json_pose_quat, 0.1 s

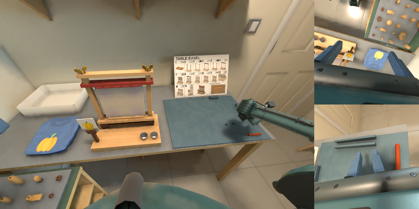R 464 -596 85, 26 -70 -67, -96 -16 -21, 23. L 290 300 400, 0 0 -100, 0 100 0, 110. Base. Camera 112 -14 567, 74 -13 -66, -17 -99 0
{"right": {"position": [0.464, -0.596, 0.085], "rotation": [0.183, 0.670, -0.620, 0.364], "gripper": 0.023}, "left": {"position": [0.290, 0.300, 0.400], "rotation": [0.000, -0.001, 1.000, 0.000], "gripper": 0.110}, "base": [0.000, 0.000, 0.000]}

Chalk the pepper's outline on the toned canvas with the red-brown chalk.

{"right": {"position": [0.431, -0.605, 0.081], "rotation": [0.230, 0.651, -0.653, 0.312]}}
